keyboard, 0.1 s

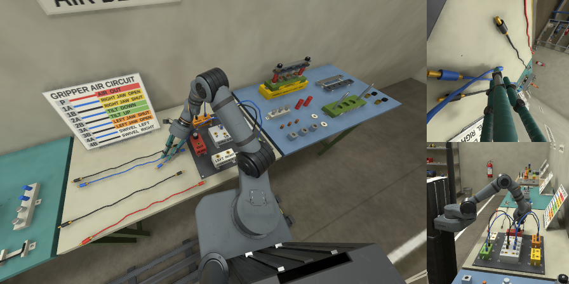R -252 662 373, -52 68 -52, 38 -37 -85, 25. Base. Head -13 55. Camera 709, 0 82 57, 100 0 0

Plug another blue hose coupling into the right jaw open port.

> a4 f3 s5 x5
